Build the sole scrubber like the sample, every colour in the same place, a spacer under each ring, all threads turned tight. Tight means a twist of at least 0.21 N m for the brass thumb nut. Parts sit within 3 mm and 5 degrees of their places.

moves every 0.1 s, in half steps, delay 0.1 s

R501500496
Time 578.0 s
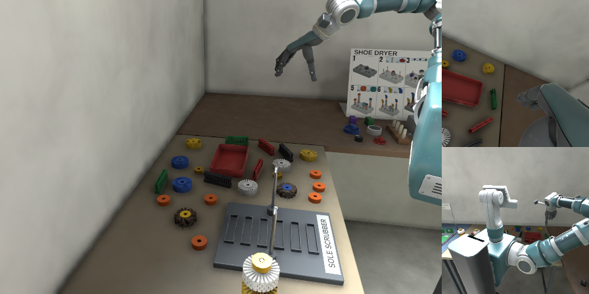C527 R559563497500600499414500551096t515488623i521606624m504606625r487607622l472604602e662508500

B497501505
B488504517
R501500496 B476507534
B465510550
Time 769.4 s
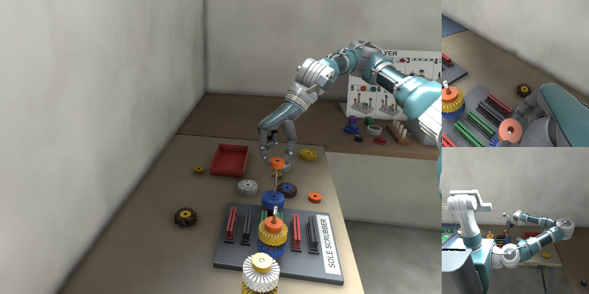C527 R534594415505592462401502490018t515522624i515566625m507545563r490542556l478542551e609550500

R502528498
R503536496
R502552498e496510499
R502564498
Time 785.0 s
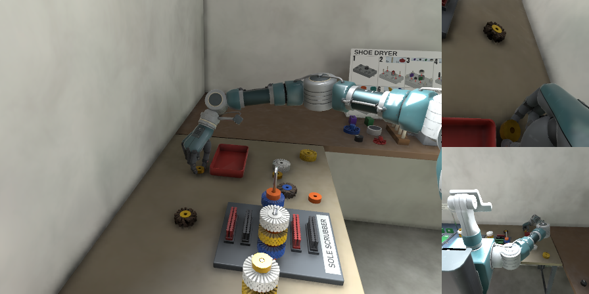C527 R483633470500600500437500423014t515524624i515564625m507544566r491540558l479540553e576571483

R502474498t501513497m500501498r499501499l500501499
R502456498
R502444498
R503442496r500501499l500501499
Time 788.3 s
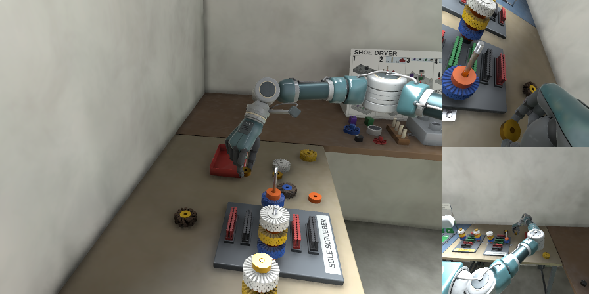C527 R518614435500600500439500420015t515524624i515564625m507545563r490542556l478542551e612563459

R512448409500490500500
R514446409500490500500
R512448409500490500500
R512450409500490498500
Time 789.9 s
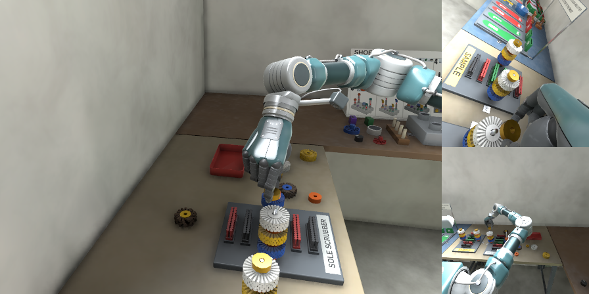C527 R525589375500600500459500409015t515524624i515564625m507545563r490542556l478542551e601547443

hold
R500502498
Rt500514497i502488497r500501499
R500502498
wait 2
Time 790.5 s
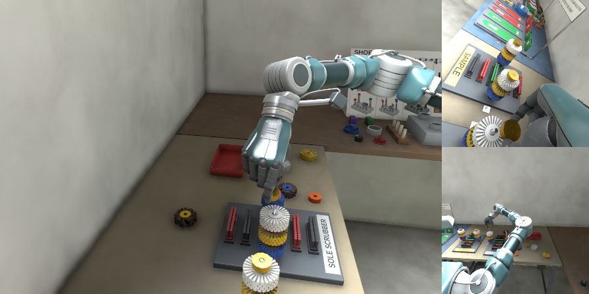C527 R525590375500600500459500409014t514525624i515565626m507545563r490543556l478542551e601548443

hold
R509506494502500500500
R518510491
R516512491
R509514494
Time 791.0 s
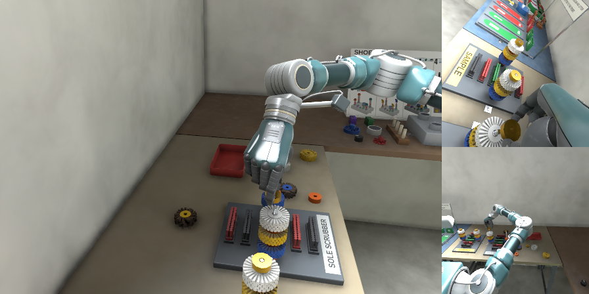C527 R526591375501600500459500409014t514525624i515565626m507545563r490543555l478542551e601548443

R505514497
R502514498
R502514498
R502516498
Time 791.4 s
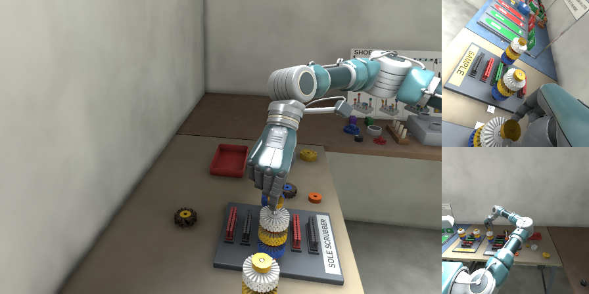C527 R527594374500600500459500409014t514525624i515565626m507545563r490543555l478542551e601549444

R502516498
R502514498500502500500
R500510498500512500500e502490500
R500506498500526500500
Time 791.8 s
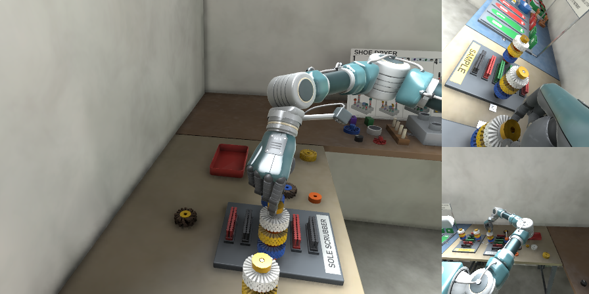C527 R528597374501600500458500409014t514525624i515565626m507545563r490543555l478542551e602549445

R500506498502544500500
R500506500502558500500
R500504500502566500500t503513497i502487496e519442495
R500504500500568500500
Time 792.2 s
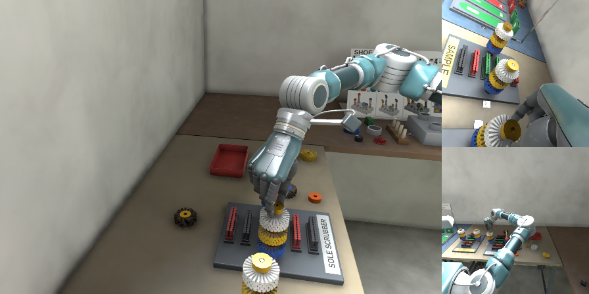C527 R528597374501600501434501425014t514525624i515564626m507545563r490543555l478542551e604544446

R500504500500568500500e513432472
R500504498502562500500
R500504498502540500500
hold
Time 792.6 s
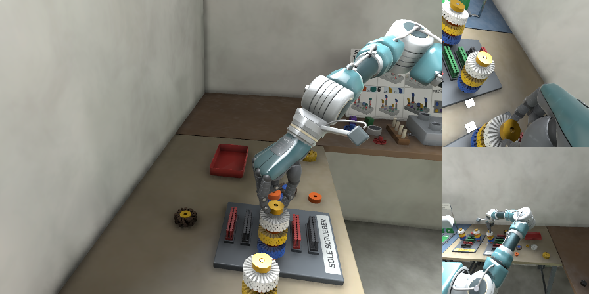C527 R527597374501600500407501463015t515524624i516564625m507545563r490543555l478542551e607531441

hold
R502504498
R502500498500500500500
hold
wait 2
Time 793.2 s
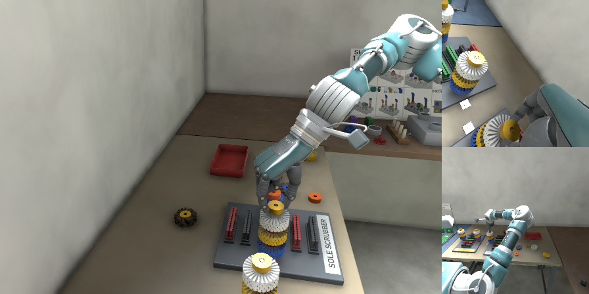C527 R527597375501600500405501469015t515524624i516564625m507545563r490543555l478542551e607529440

R500504498502502500500t502512497i501490497
Rt500505499i500496499
R500504498t500499500i500501500
R504504501t500499500i500501500
R520502504t500499500i500502500
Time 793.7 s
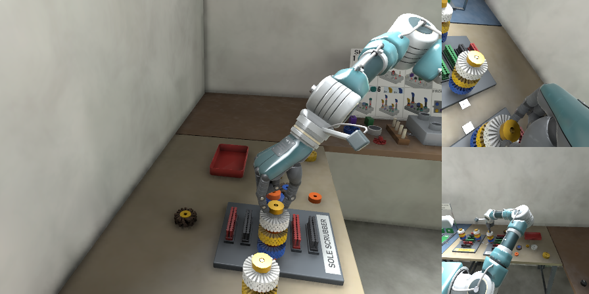C527 R527597374501600501405501470016t515523624i516564625m507545563r490543555l478542551e607529440

R535500508t500498500i500502500
R531500518500498500500t500495500i501502499m500500501r500500501
R518500526t500493500i501502499m500499505r500499502l500500503
R517502527t500496500i500496498m500499506r500498506l500499504
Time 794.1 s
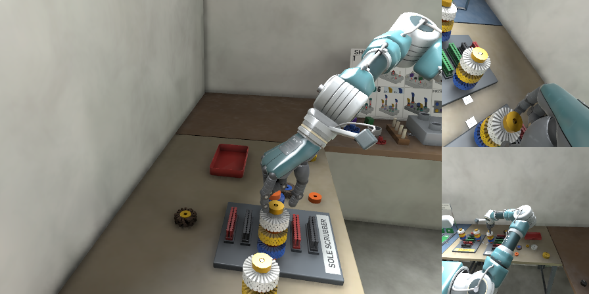C527 R531597376500600500405500470027t515521624i515580626m507545563r490543556l478542551e610528443

R523502520t500499500i500494499m500500506r500499504l501497506
R529502507i500492499m499500506r500499506l500498503e516492511
R531502495i501492499m499500505r500499505l500500502
R527500483i501492499l500500502
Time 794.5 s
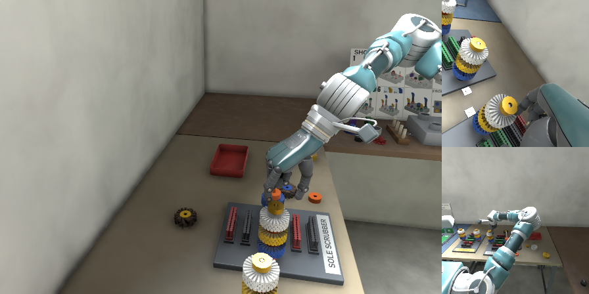C527 R536597382501600501405501470029t515517624i514580625m506544572r490541563l478540556e615528448

R523500472i502493500r500500502
R515500462
R505502460i502500501m500500501l501500501
R492504464i501504501
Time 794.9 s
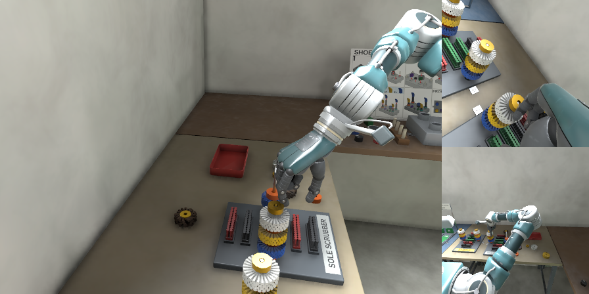C527 R539597378500600500405501470024t515517624i515569624m506543573r490540566l478540558e615527447

R482504474i500507502
R476504488i499509502l500499501
R474504499i499510501
R473502513i498510501
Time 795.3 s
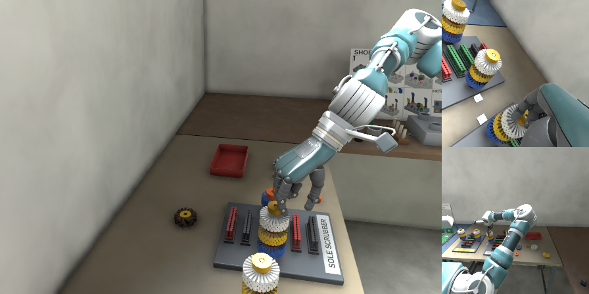C527 R537597372501600500405501469024t515517624i517570625m506543574r490540566l479540559e611527442

R477500524i498510500e501504504
R486502534i498507500e508502512
R498500534i498499499
R513500529i498495500
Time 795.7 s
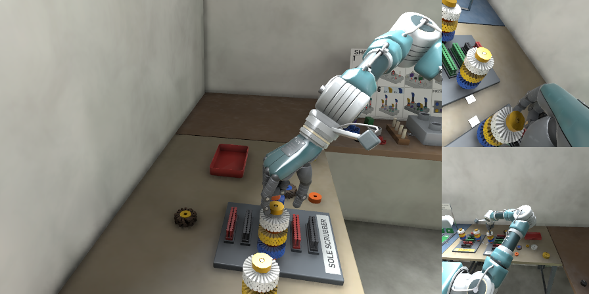C527 R532597376501600500405501469031t515517624i516584626m506543574r490540566l479539560e610528443

R521500520i498494500
R527502507i500493500
R527502495i500494500
R527502483i501494500
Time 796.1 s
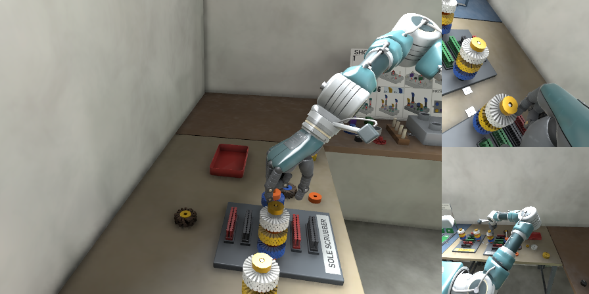C527 R536597382501600500405501470030t515517624i513581625m506543574r490540566l479539560e615528448

R523500472i502493500
R515502462
R503502460e486488475
R492504464i501504500
